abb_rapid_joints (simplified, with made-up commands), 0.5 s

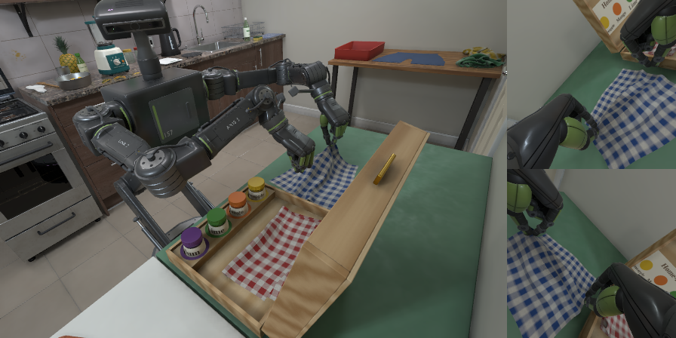R joints 84 5 -73 89 49 -90 63, 515 90 87, 0 0 -100, 97 25 0, 0, tips 14 41 124, 17 52 125, 6 44 69, -10 40 61, -21 39 55. L joints 84 64 -73 106 75 -69 27, 518 274 87, -1 0 -100, -96 29 1, 0, tips 15 -41 123, 17 -54 124, 7 -45 62, -10 -43 56, -22 -42 51. Torso joints 274. Base. Camera 821 -439 505, -56 61 -56, 77 63 -8
T_ROB_R: MoveAbsJ [83.7,5.0,-72.9,88.9,49.3,-90.3,62.7], v10, fine, tool0;
T_ROB_R: g_MoveTo 0.0;
T_ROB_R: Set_thumb [14.0,40.6,124.2];
T_ROB_R: Set_index [16.9,51.7,125.3];
T_ROB_R: Set_middle [6.1,43.8,69.5];
T_ROB_R: Set_ring [-9.7,40.1,61.4];
T_ROB_R: Set_little [-21.3,39.1,55.5];
T_ROB_L: MoveAbsJ [84.2,63.7,-72.8,106.4,74.9,-69.1,26.8], v10, fine, tool0;
T_ROB_L: g_MoveTo 0.0;
T_ROB_L: Set_thumb [15.2,-40.7,123.1];
T_ROB_L: Set_index [16.7,-53.8,124.5];
T_ROB_L: Set_middle [6.7,-45.2,62.5];
T_ROB_L: Set_ring [-10.0,-42.6,55.7];
T_ROB_L: Set_little [-21.7,-41.7,50.9];
Set_torso [274.2];
Set_base [0.0,0.0,0.0];

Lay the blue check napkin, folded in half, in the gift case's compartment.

T_ROB_R: MoveAbsJ [83.8,4.9,-72.9,88.9,49.4,-90.4,62.8], v10, fine, tool0;
T_ROB_R: Set_thumb [15.8,43.6,123.2];
T_ROB_R: Set_index [17.6,47.8,124.0];
T_ROB_R: Set_middle [6.8,43.8,68.2];
T_ROB_R: Set_ring [-9.7,41.1,60.3];
T_ROB_R: Set_little [-21.3,40.1,54.5];
T_ROB_L: MoveAbsJ [84.4,63.7,-72.6,106.4,75.1,-69.4,26.8], v10, fine, tool0;
T_ROB_L: Set_thumb [16.3,-51.6,119.1];
T_ROB_L: Set_index [18.6,-42.4,119.9];
T_ROB_L: Set_middle [6.6,-45.0,63.2];
T_ROB_L: Set_ring [-10.2,-42.8,55.3];
T_ROB_L: Set_little [-21.1,-41.2,51.4];
Set_base [0.0,0.1,0.0];
